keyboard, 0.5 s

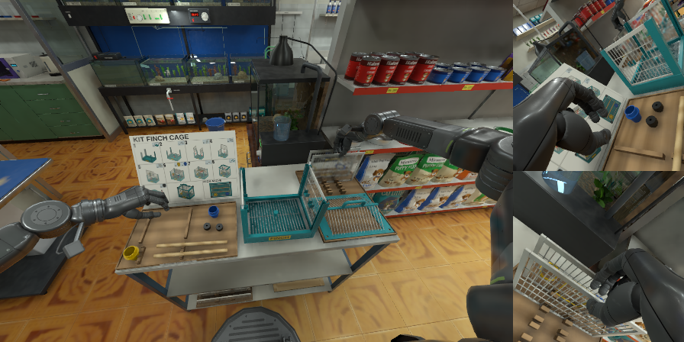R 358 447 594, 0 100 1, -16 -1 99, 13, tips 15 33 124, 21 62 126, 4 60 124, -12 62 121, -28 64 109. L -299 455 307, 36 88 30, -68 47 -56, 16, tips 15 -31 125, 24 -62 125, 6 -62 125, -10 -40 66, -21 -39 60. Base. Head -5 43. Camera 629, 0 68 73, 100 0 0

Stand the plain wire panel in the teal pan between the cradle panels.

R> s1 x13 thumb 0 3 0 index 0 -10 0 middle 0 -8 0 ring 0 -9 0 little 0 -10 0
